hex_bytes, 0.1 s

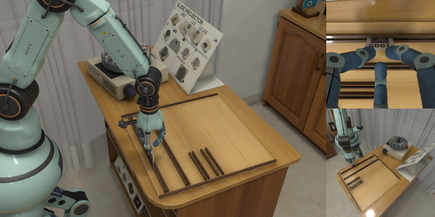R -41 828 873, 0 100 0, 16 0 99, 17, tips 0 -16 147, 14 8 147, -14 8 147. Base. Camera 918, 0 61 79, 100 0 0

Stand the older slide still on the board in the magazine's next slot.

800800800800800800E19800800800800800800800800800800800800
